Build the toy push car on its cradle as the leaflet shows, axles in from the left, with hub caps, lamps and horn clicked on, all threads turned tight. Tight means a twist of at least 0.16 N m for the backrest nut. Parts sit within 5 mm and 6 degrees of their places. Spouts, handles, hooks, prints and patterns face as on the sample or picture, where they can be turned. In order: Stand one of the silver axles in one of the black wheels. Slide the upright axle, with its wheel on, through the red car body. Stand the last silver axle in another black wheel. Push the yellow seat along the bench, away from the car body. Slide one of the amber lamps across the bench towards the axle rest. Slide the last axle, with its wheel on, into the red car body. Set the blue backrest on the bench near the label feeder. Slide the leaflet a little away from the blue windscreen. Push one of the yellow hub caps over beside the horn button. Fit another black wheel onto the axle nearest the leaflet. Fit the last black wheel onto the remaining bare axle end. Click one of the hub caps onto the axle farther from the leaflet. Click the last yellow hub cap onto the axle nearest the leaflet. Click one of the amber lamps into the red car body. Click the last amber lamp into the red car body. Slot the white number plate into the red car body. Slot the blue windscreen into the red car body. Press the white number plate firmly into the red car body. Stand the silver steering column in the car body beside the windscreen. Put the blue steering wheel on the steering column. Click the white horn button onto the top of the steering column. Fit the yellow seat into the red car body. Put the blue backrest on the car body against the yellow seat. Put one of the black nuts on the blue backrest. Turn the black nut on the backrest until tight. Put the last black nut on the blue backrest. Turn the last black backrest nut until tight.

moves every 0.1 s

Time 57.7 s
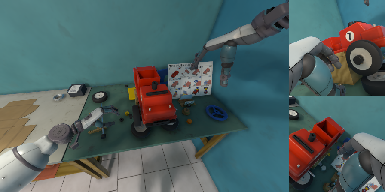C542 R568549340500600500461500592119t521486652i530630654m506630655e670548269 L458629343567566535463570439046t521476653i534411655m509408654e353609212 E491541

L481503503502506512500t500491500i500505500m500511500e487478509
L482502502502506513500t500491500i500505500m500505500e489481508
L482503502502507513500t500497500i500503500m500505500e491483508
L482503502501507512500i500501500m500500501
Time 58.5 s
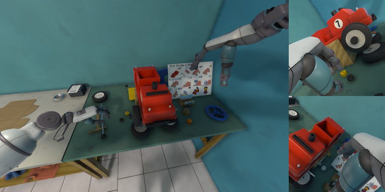C542 R568550340500600500461500592119t521486652i530630654m506630655e669548269 L441633345544585529428553454024t521464653i534420655m509420654e346595219 E491541

L482503502502506513500t500500501i499500500m500500501
L482503502502506513500t500499500i500501500m500501500
L483503502502506512500t500503501i501498501m500498501
L485503502501506510500m500499500
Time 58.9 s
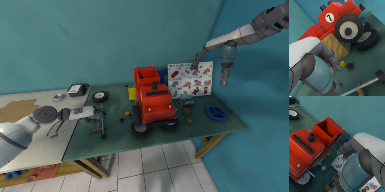C542 R568550340500600500461500592119t521486652i530630654m506630655e669548269 L433635345531591528416540463022t521463653i534420655m509420654e344591222 E491541

L488503502501505509500i500499500
L491501501501503506500
L494501501500502504500
L497500500
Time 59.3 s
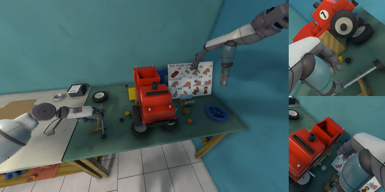C542 R568550340500600500461500592119t521486652i530630654m506630655e669548269 L429635346525593528412534467024t521464653i534420654m509420654e344590223 E491541

L499500500500500501500
L500500500
hold
L501502500
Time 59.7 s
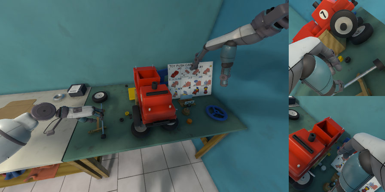C542 R568550340500600500461500592119t521486652i530630654m506630655e670548269 L429635346525593528412533467024t521464653i534420654m509420654e344590224 E491541

L502510502e501503502
L504519504500500499500e504508504
L505525504
L504525504
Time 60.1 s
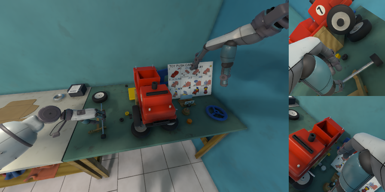C542 R568550340500600500461500592119t521486652i530630654m506630655e670548269 L431643347526593528412534467024t521464653i534420654m509420654e345593225 E491541

L503522503
L502516503
L501509501
hold
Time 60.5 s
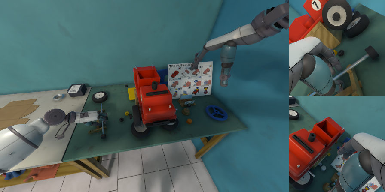C542 R568550340500600500461500592119t521486652i530630654m506630655e670548269 L432649348526593528412534467024t521464653i534420654m509420654e348597225 E491541

L500500500
hold
Lt500499500i500501500m500502500
Lt500495500i500505500m500505500
hold
Li500505500m500505500
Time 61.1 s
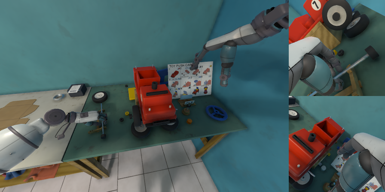C542 R568550340500600500461500592119t521486652i530630654m506630655e670548269 L432649348525593528412534467015t522460653i534424655m509424655e348597226 E491541

Lt500496500i500505500m500505500
Lt500496500i500505500m500505500
Lt500496500i500505500m500505500
Lt500496500i500505500m500505500
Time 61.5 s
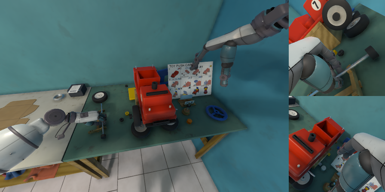C542 R568550340500600500461500592119t521486652i530630654m506630655e670548269 L432649348525593528412534467006t522456653i534429655m509429655e348597226 E491541

Lt500501500i500505500m500502500
Lt500499499i500501499
Lt501489496i499504498m499505497
Lt502477492i498508496m499509495
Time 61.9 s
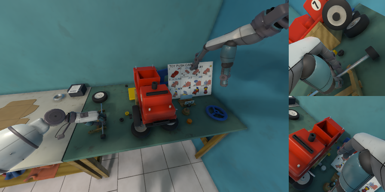C542 R568550340500600500461500592119t521486652i530630654m506630655e669548269 L432649348525593528412534467004t522455653i534431654m509431654e347597226 E491541

Lt503471489i497512495m499513493
Lt503473490
Li498513495
Lt503475490i498513495
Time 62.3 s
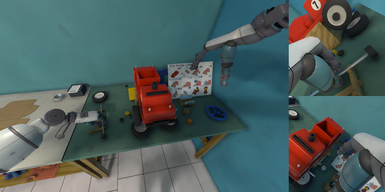C542 R568550340500600500461500592119t521486652i530630654m506630655e669548269 L432649348525593528412534467002t522453653i534431654m509431654e348597225 E491541

hold
L500498500
L500487500
L500475501500500499500
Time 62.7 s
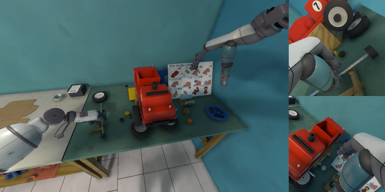C542 R568550340500600500461500592119t521486652i530630654m506630655e670548268 L432646348526592528412534467002t522454653i534432654m509431654e347596225 E491541

L497464504497498496500
L494460509494496493500e495487507
L491460514491494490500
L489465518489493488500
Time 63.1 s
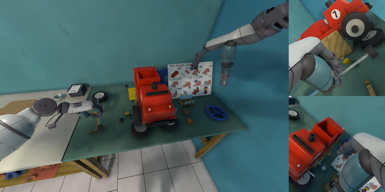C542 R568550340500600500461500592119t521486652i530630654m506630655e669548269 L429630352534592521419540458002t522454653i534432654m509431654e345591228 E491541

L487469519488493487500
L486470519488493486500
L485470518488492486500
L485471518487493487500
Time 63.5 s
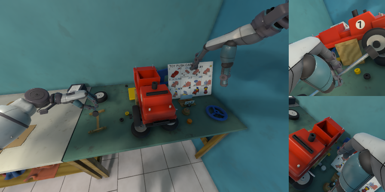C542 R568550340500600500461500592119t521486652i530630654m506630655e670548269 L424617359550586509432545442002t522454653i534432654m509431654e347592234 E491541

L484471519487494487500e502496516
L483472519487494487500
L483475519487493487500
L484477520487493487500
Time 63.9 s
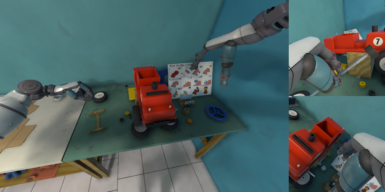C542 R568549339500600500461500592119t521486652i530630654m506630655e669548269 L418605367565576498447544428002t522454653i534432654m509431654e348590240 E491541

L485478521488493487500
L485480522488493487500
L486484523487493487500
L487486525487493488500e506498518
